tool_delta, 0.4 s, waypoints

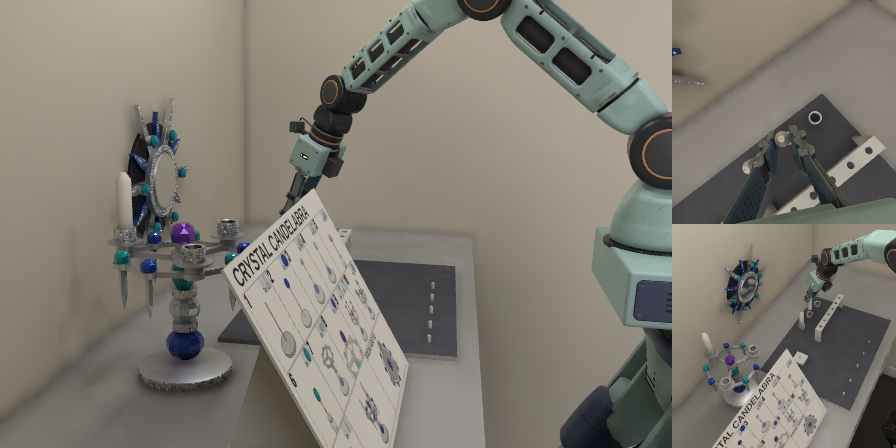R -84 342 1480, -36 91 22, 52 0 85, 20. Base. Camera 1268, 1 23 97, 100 -2 0

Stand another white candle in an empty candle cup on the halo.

R561499370500500500496 B500500500
